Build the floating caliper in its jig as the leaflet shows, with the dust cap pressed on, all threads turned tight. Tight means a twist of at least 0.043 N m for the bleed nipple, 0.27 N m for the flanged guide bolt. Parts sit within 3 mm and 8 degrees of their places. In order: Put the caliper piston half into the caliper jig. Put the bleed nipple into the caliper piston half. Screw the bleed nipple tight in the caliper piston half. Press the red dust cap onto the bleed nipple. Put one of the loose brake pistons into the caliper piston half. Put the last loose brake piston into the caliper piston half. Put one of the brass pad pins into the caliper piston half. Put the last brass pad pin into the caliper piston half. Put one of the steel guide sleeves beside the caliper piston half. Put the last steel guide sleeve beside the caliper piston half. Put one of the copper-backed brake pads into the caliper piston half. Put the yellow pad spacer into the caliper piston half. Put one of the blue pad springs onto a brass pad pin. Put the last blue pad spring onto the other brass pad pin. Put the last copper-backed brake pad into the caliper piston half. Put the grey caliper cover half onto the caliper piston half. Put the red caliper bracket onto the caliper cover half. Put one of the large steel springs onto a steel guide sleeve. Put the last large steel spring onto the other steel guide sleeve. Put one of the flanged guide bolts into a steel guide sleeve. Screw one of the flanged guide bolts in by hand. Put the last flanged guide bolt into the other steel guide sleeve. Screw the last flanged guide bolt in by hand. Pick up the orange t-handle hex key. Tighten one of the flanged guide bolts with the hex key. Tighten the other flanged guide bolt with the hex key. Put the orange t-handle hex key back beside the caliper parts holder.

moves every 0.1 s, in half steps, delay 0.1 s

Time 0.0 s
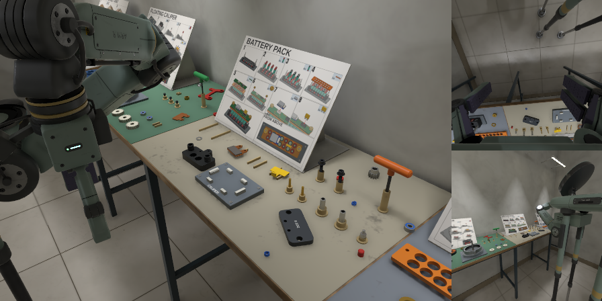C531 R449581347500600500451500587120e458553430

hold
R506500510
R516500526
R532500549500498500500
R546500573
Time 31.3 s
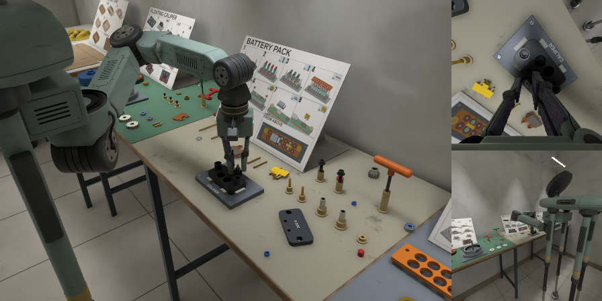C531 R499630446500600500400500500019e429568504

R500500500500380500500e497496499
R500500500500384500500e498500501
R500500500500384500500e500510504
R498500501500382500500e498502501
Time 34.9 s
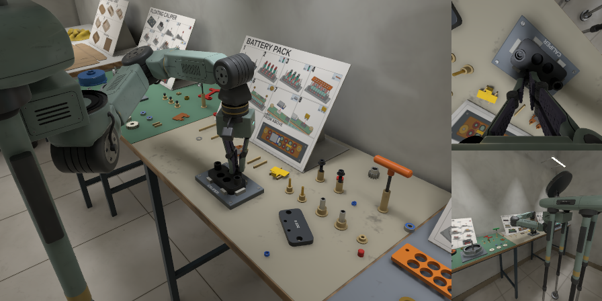C531 R499630446500600500407500537009e434583507

R500500500502616499500e500500500
R500500500500618500500e497492499
R500500500500618500500
R498500501500618500500e499494498
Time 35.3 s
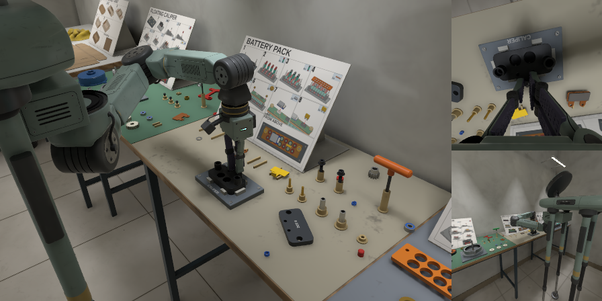C531 R499630446500600499469501595009e434583507

R498500501500618500500e499496498
R500500500502614499500
R500500500502580499500
R500502500500534500500
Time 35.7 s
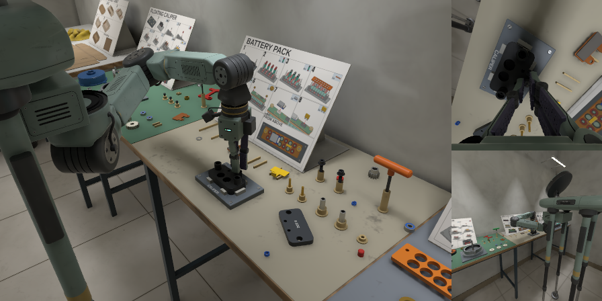C531 R499630446500600500549500587009e434584507

R500500500500508500500
hold
R500500500500500500510
hold
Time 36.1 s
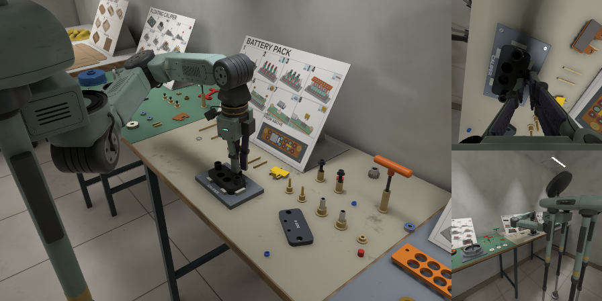C531 R499630446500600500555500583009e435586507

hold
hold
R500500500500496500500
R500500500500462500500
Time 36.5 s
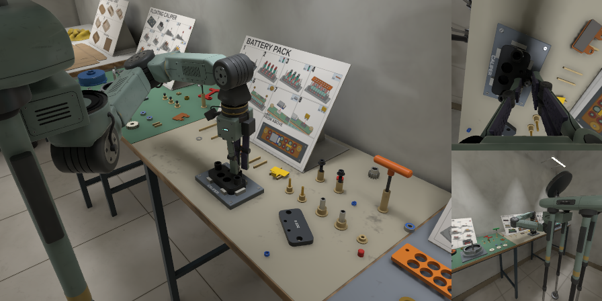C531 R499630446500600500555500583019e435586507

R500500500500418500500
R500500500500392500500
R500500500500388500500
R500500500500386500500
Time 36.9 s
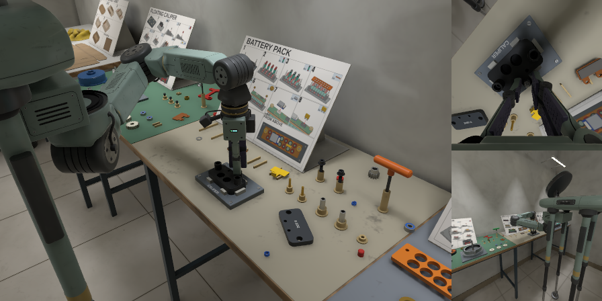C531 R499630446500600500499500600019e433581507

R501500502500384500500
R501500502500384500500
R500500500499388498500e485450486
R500500500499386498500e491476494
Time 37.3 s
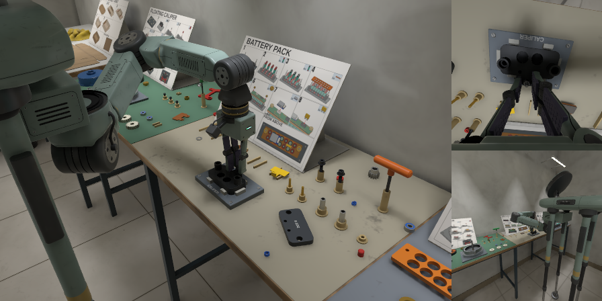C531 R499630446500600500424500565019e431572505

R500500500500388500500e496488498
R503500501498388501500e501504502
R501500502500388500500e498500501
R500500500500386500500e499506503
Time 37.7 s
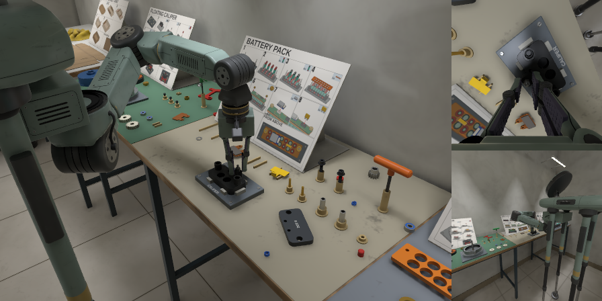C531 R499630446500600500401500488019e430568504

R498500501500386500500e497496499
R500500500500388500500e499504503
R498500501500388500500e497498499
R500500500500386500500e498502501
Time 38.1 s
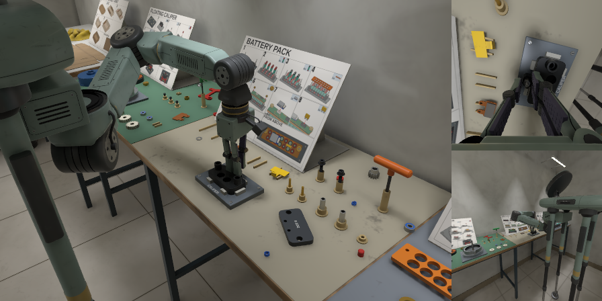C531 R499630446500600500443500418019e430568504

R500498500500388500500e497496499
R499500498500388500500e501504502
R498500501500390500481e497498499
R500500500500422500500
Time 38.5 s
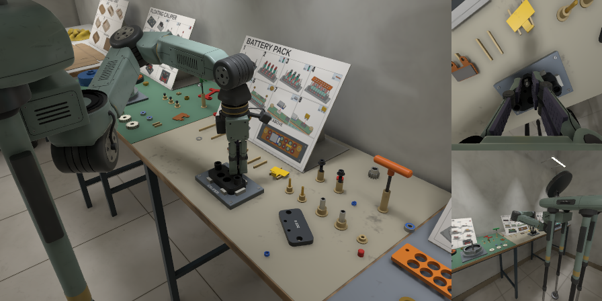C531 R499630446500600500522500402019e429568504

hold
R500500500500494500500
hold
hold
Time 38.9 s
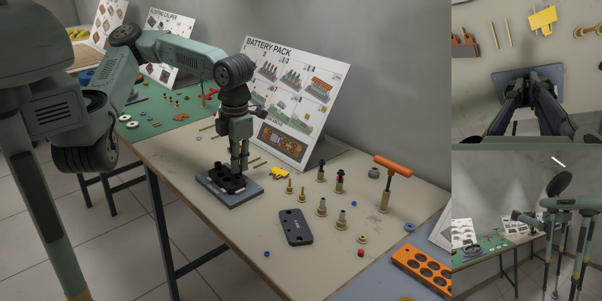C531 R499630446500600500545500411009e429567503

R500500500500504500500
R500500500500538500500
R500500500500582500500
R500500500500608500500e514552515
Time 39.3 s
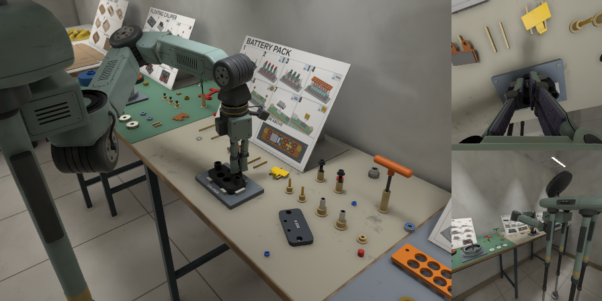C531 R499630446500600500527500404009e429568504

R500500500500614500500
R502500499500612500500
R502500499500616500500
R500500500500612500500
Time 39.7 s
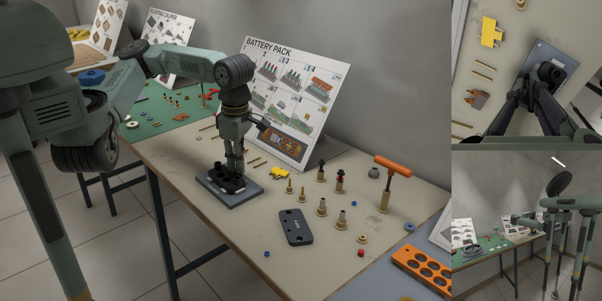C531 R499630446500600500447500415009e432578506

R500500500500614500500e504516502
R499500498500612500500e503506501
R499500498500612500500e500500500
R500500500500586500500e496486498
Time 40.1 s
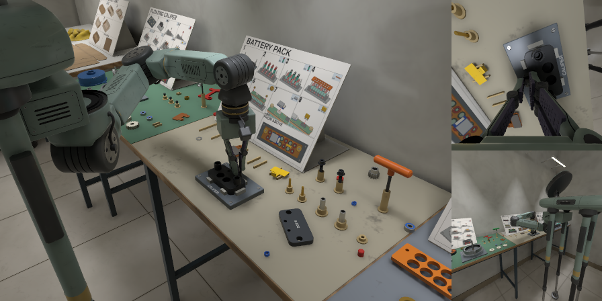C531 R499630446500600500401500483009e434583507

R500500500500552500500
R500500500500532500500
R500500500500526500500
R500500500500526500500
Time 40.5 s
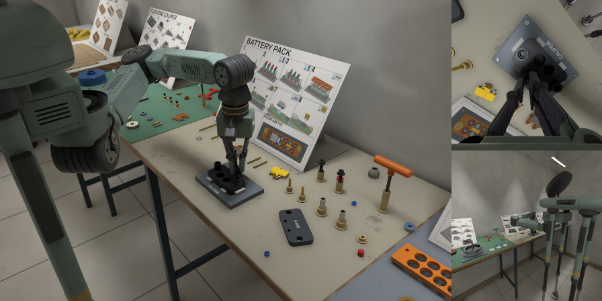C531 R499630446500600500402500522009e434582507

R500500500500528500500
R500500500500528500500
R500500500500526500500
R500500500500520500500
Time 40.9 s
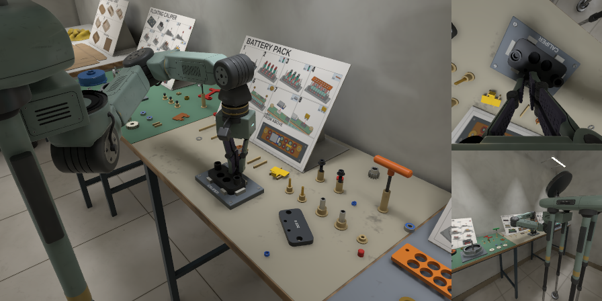C531 R499630446500600500409500541009e434584507

R500500500500514500500
R500500500500510500500
R500500500500510500500e497492499
R498500501500510500500e495486499
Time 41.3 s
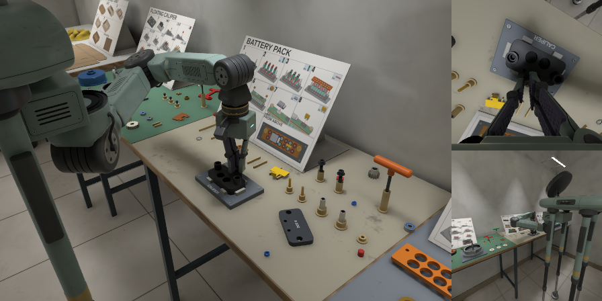C531 R499630446500600500413500550009e435586507

R500500500500500500500e500500500
hold
hold
hold
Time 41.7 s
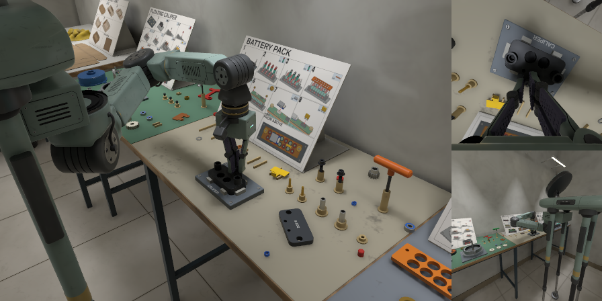C531 R499630446500600500414500551009e434585507

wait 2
R500500500500508500500
R500500500500518500500e496484498
R500500500500522500500e491470496
R500500500500520500500
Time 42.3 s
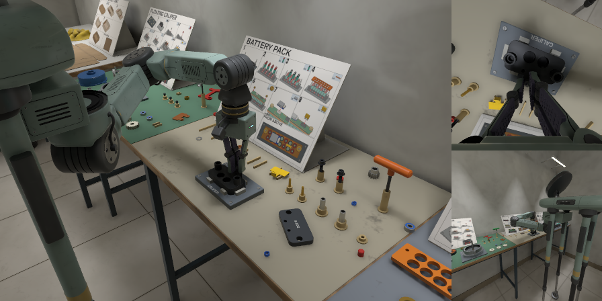C531 R499630446500600500418501558009e434584507

R500500500500512500500
R500500500500504500511
hold
hold
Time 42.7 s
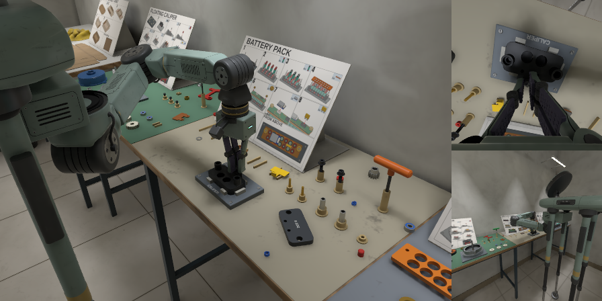C531 R499630446500600499423501563010e433582507

hold
hold
hold
R500482500
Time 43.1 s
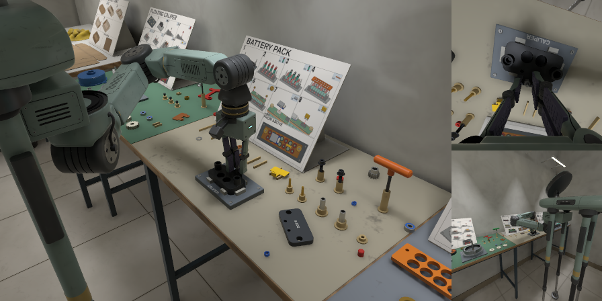C531 R499630446500600500423501563020e433582507

R501462497500500500506
R510446489500498500500
R522444478500494500500
R538462458500490500500
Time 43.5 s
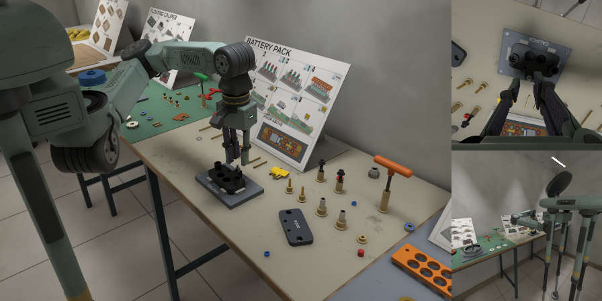C531 R501622444501600499422501562026e435578506

R554484442501488502500
R569496425501484502500
R576500417500482500500
R578502413499480498500
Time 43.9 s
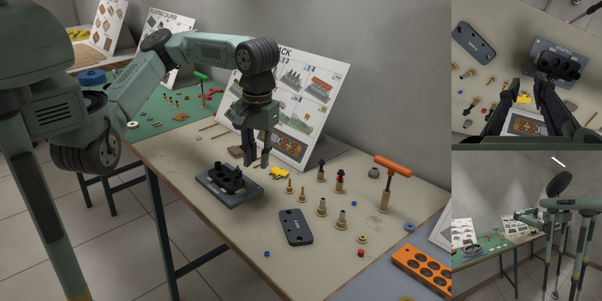C531 R513618431499600500416499554026e451570499

R580502412499480498500
R581500414499480498500
R581500414499480498500
R579502415501480497500
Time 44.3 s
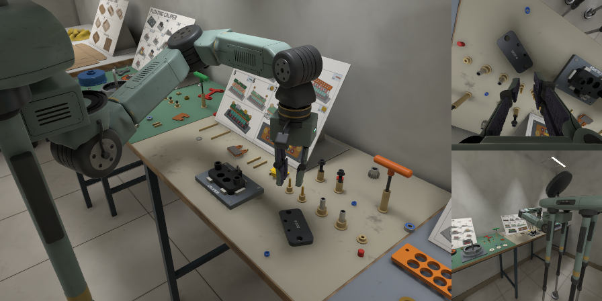C531 R530618412499600500409499541026e472566484

R583502412501480497500
R581500414499480498500
R576502417499480498500
R572508421499482498500
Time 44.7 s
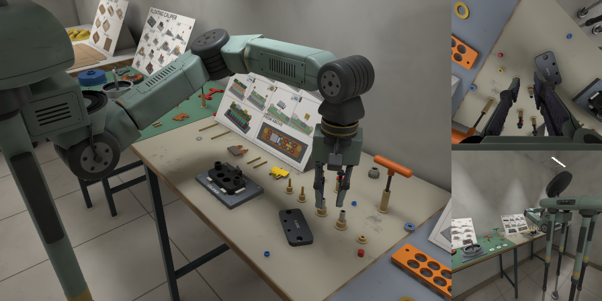C531 R547618393499600500404499527026e489565466

R561518435501484497500
R545536454501488497500
R529552471
R516552488499498498500
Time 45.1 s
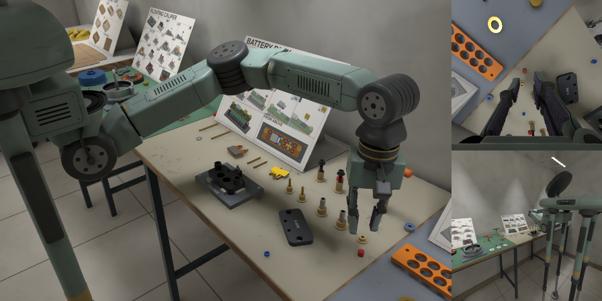C531 R558623380499600500401499517026e499568449

R505534497
R499516503
R499506503
hold
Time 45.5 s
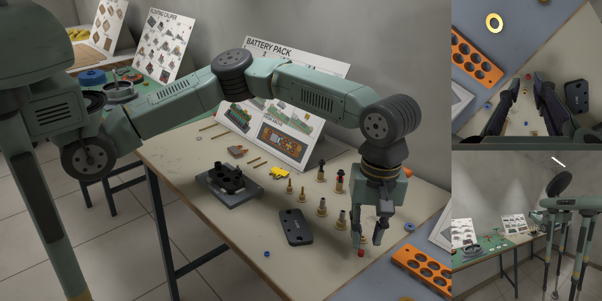C531 R559630379500600500401500517026e500572448

hold
R498518501
R497534502
R497540502
